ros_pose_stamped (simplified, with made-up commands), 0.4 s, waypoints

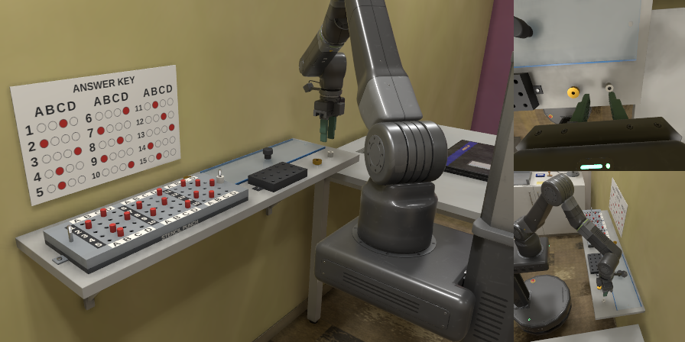R 480 -404 74, 0 1 -100, 3 -100 -1, 35. Base. Camera -270 814 498, 61 -71 -36, -76 -65 1
pose: {position: {x: 0.4801, y: -0.4042, z: 0.0738}, orientation: {x: -1.000, y: -0.013, z: -0.001, w: 0.003}}
gripper: {position: 0.0346}
base: {forward: 0.0000, left: 0.0000, turn_left: 0.000}

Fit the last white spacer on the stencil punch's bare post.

pose: {position: {x: 0.4765, y: -0.4300, z: 0.0469}, orientation: {x: -1.000, y: 0.000, z: -0.002, w: -0.001}}
